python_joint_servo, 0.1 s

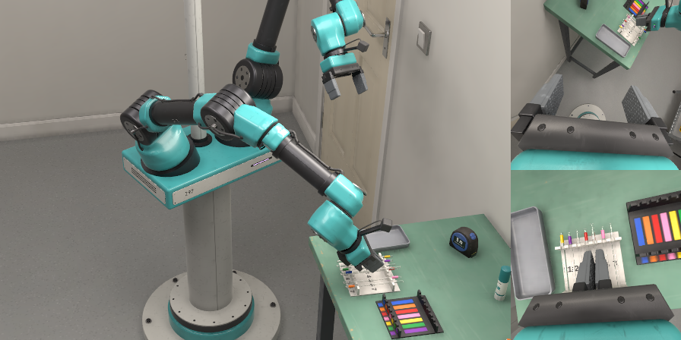R joints -9 60 61 21 39 110, 832 -52 61, 32 58 -75, 88 -48 0, 5. L joints -4 -5 129 141 -17 30, 446 203 304, 68 -12 -72, -4 -99 12, 94. Camera 1768 -1156 1291, -66 51 -56, 61 79 0
right.servo_j([-0.164, 1.056, 1.063, 0.372, 0.678, 1.926])
right.gripper.move(0.005)
left.servo_j([-0.075, -0.092, 2.253, 2.460, -0.297, 0.528])
left.gripper.move(0.094)

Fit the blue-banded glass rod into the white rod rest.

right.servo_j([-0.159, 1.066, 1.063, 0.380, 0.670, 1.913])
right.gripper.move(0.000)
